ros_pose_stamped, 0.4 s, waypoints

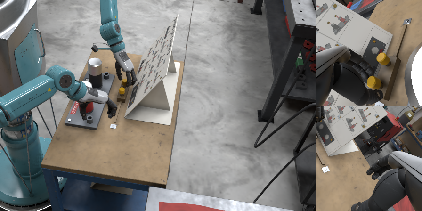R 472 -253 194, 0 0 -100, 91 42 0, 70, tips 15 4 124, 21 89 126, 4 89 126. L 496 90 58, 0 0 -100, -81 58 0, 38, tips 15 -21 125, 21 -73 126, 4 -73 125. Base. Camera 729 -1095 1123, -4 71 -71, 99 14 8
right_pose: {position: {x: 0.4718, y: -0.2528, z: 0.1936}, orientation: {x: 0.538, y: 0.843, z: 0.001, w: 0.002}}
right_gripper: {position: 0.0697}
right_thumb: {thumb_x: 0.0151, thumb_y: 0.0043, thumb_z: 0.1244}
right_index: {index_x: 0.0210, index_y: 0.0892, index_z: 0.1258}
right_middle: {middle_x: 0.0038, middle_y: 0.0888, middle_z: 0.1256}
left_pose: {position: {x: 0.4963, y: 0.0904, z: 0.0578}, orientation: {x: -0.456, y: 0.890, z: -0.001, w: 0.001}}
left_gripper: {position: 0.0377}
left_thumb: {thumb_x: 0.0150, thumb_y: -0.0205, thumb_z: 0.1246}
left_index: {index_x: 0.0209, index_y: -0.0731, index_z: 0.1258}
left_middle: {middle_x: 0.0035, middle_y: -0.0733, middle_z: 0.1254}
base: {forward: 0.0000, left: 0.0000, turn_left: 0.000}

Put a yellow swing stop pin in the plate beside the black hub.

right_pose: {position: {x: 0.4717, y: -0.2523, z: 0.1936}, orientation: {x: 0.543, y: 0.840, z: -0.002, w: 0.003}}
right_gripper: {position: 0.0440}
right_thumb: {thumb_x: 0.0151, thumb_y: 0.0188, thumb_z: 0.1244}
right_index: {index_x: 0.0210, index_y: 0.0769, index_z: 0.1258}
right_middle: {middle_x: 0.0038, middle_y: 0.0741, middle_z: 0.1257}
left_pose: {position: {x: 0.4964, y: 0.0903, z: 0.0588}, orientation: {x: -0.456, y: 0.890, z: -0.002, w: 0.001}}
left_gripper: {position: 0.0226}
left_thumb: {thumb_x: 0.0150, thumb_y: -0.0288, thumb_z: 0.1247}
left_index: {index_x: 0.0209, index_y: -0.0630, index_z: 0.1259}
left_middle: {middle_x: 0.0040, middle_y: -0.0661, middle_z: 0.1254}
base: {forward: -0.0005, left: 0.0004, turn_left: 0.000}
